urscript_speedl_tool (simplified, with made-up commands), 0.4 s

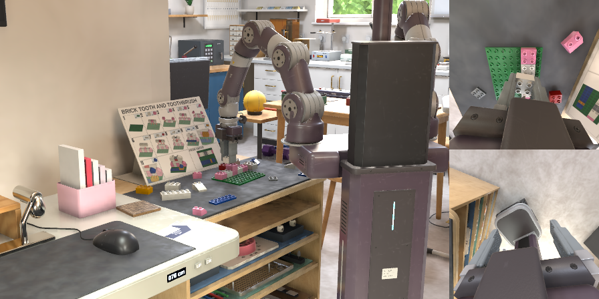R 613 463 2108, 0 100 -1, 99 0 -17, 94. L 13 515 2076, 0 100 0, -66 0 75, 31. Base. Camera 1319, 0 23 97, 100 0 0

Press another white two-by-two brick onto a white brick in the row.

right: speedl(in_tool([0.000, -0.001, 0.000, 0.00, 0.00, 0.00]), a=5)
right: rq_move(0)
left: speedl(in_tool([0.014, 0.016, 0.011, -0.01, -0.01, -0.37]), a=5)
left: rq_move(199)
set_base([0.000, 0.000, 0.000])
